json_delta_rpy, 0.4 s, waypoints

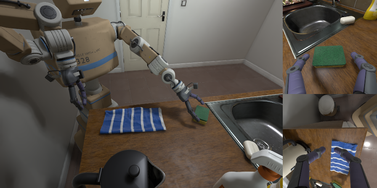R 411 -241 166, 29 -7 -96, -71 66 -26, 22, tips 0 -20 146, 0 19 147. L 731 187 45, 77 20 -61, 26 -97 0, 115, tips 0 66 146, 0 -65 147. Camera 850 -376 540, -53 57 -63, 73 69 1

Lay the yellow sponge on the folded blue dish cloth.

{"right": {"position": {"x": -0.2, "y": 0.6, "z": 0.5}, "thumb": {"thumb_x": 0.0, "thumb_y": 0.1, "thumb_z": 0.0}, "index": {"index_x": 0.0, "index_y": 0.0, "index_z": -0.1}}, "left": {"position": {"x": 0.8, "y": 3.6, "z": -27.9}, "rotation": {"roll": -0.3, "pitch": 0.1, "yaw": 0.4}, "grip": 0.92, "thumb": {"thumb_x": 0.0, "thumb_y": -0.1, "thumb_z": 0.0}, "index": {"index_x": 0.0, "index_y": -0.7, "index_z": 0.2}}}
